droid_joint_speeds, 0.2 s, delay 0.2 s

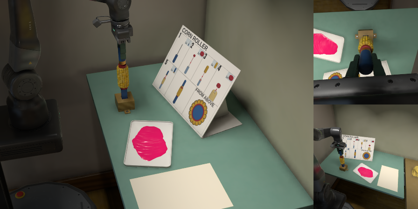R joints -19 16 97 0 67 15, 444 66 252, 1 0 -100, -8 100 0, 26. Torso joints 453. Base. Camera 215 -1463 1125, 19 79 -59, 97 -24 0

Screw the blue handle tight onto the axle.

[0.00, 0.01, -0.01, 0.00, 0.02, 2.10, 0.84, 0.000, 0.000, 0.000, 0.00]
